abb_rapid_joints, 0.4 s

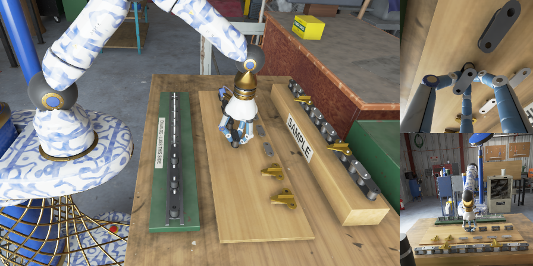R joints -18 35 -23 94 16 54 -12, 554 14 26, 0 1 -100, 100 2 0, 14, tips 0 -17 145, 13 8 144, -11 8 144. Torso joints 503. Base. Camera 382 -628 533, 7 79 -60, 100 -5 5
MoveAbsJ [-18.0,35.0,-22.8,94.3,16.4,53.9,-11.9], vmax, fine, tool0;
g_MoveTo 14.4;
Set_thumb [0.0,-16.6,145.3];
Set_index [12.7,8.3,143.8];
Set_middle [-11.3,8.0,144.2];
Set_torso [503.0];
Set_base [0.0,0.0,0.0];

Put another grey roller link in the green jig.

MoveAbsJ [-18.1,34.7,-22.9,94.1,16.2,54.5,-11.8], vmax, fine, tool0;
g_MoveTo 0.0;
Set_thumb [0.0,-10.8,143.4];
Set_index [8.7,4.8,142.4];
Set_middle [-7.3,3.6,141.8];
Set_base [0.1,-0.1,0.0];
